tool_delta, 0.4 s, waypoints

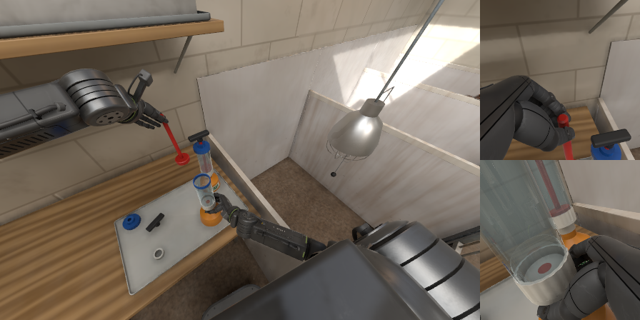R -131 624 327, -90 44 7, 7 -1 100, 47, tips 13 10 104, 17 69 105, 4 69 105, -10 70 102, -23 71 91. L -225 258 406, 42 80 43, 72 0 -70, 6, tips 13 -29 104, 18 -47 105, 3 -49 105, -10 -42 102, -24 -44 92. Base. Camera 1571, 0 73 68, 100 0 0

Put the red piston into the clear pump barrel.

R500500500500500500499t500502500i500500500m500500500r500500500l500500500 L509626498492498515494t501491497i499505498m501504498r500499500l500500500 B500500500
